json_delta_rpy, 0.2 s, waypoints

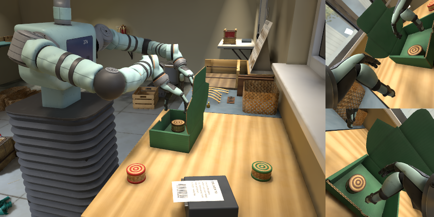R 486 24 908, 0 1 -100, 100 -7 0, 68, tips 13 -1 105, 18 80 105, 3 80 105. L 506 205 935, 14 -11 -98, -80 58 -18, 76, tips 13 5 104, 18 -84 105, 3 -83 105. Base. Camera 702 -930 1279, -25 90 -35, 96 26 -2

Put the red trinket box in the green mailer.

{"right": {"position": {"x": -14.8, "y": -100.3, "z": 5.7}, "rotation": {"roll": -0.3, "pitch": 0.3, "yaw": 3.8}, "grip": 0.85, "thumb": {"thumb_x": 0.1, "thumb_y": -1.5, "thumb_z": 0.0}, "index": {"index_x": -0.1, "index_y": -0.2, "index_z": 0.0}, "middle": {"middle_x": 0.1, "middle_y": -0.2, "middle_z": 0.0}}, "left": {"position": {"x": 0.2, "y": -0.2, "z": 0.0}, "rotation": {"roll": 0.1, "pitch": 0.0, "yaw": 0.0}, "thumb": {"thumb_x": 0.2, "thumb_y": 0.4, "thumb_z": -0.1}, "index": {"index_x": -0.1, "index_y": 0.1, "index_z": 0.0}, "middle": {"middle_x": 0.0, "middle_y": -0.2, "middle_z": 0.0}}, "base": {"forward": 0.4, "left": 0.0, "turn_left": 0.0}}
